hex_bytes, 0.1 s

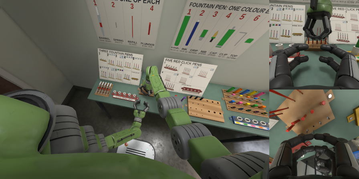R 95 793 446, -11 99 -12, 70 0 -71, 0, tips 18 -7 131, 18 7 131, -18 6 130, -18 -6 130. L 66 800 364, 25 0 97, 97 0 -25, 27, tips 18 22 131, 18 -21 131, -18 -22 131, -18 22 131. Base. Camera 840, 0 86 52, 100 0 0

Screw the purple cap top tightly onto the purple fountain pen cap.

8117F482A80A7F7825FFF800800800800800800800800800800800800800800800800800800C8D800800800800800800800800800800800800800800800
